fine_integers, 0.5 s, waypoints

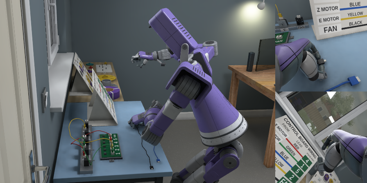R 468 -424 335, 71 -7 -70, 65 44 62, 14, tips 17 27 106, 17 67 108, 7 43 74, -10 40 66. L 387 -182 -1, 18 -47 -87, -93 -37 0, 13, tips 17 -27 106, 17 -67 108, 7 -43 75, -10 -40 66. Base. Camera 0 1576 843, 20 -92 -32, -97 -22 3
46760,-42402,33458,12924,20107,4549,1384,1746,2660,10644,1715,6747,10776,665,4341,7431,-989,4047,6618,38702,-18228,-133,22995,-15601,6153,1346,1729,-2685,10646,1720,-6719,10773,663,-4342,7457,-991,-4020,6625,0,0,0

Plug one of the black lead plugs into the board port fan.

46740,-42402,33442,12921,20108,4554,1401,1676,2619,10673,1713,6811,10745,665,4345,7444,-989,4055,6618,38816,-18240,-604,22997,-15569,6177,750,1752,-3078,10609,1829,-6291,10732,663,-4346,7471,-994,-4035,6566,-3,5,-1
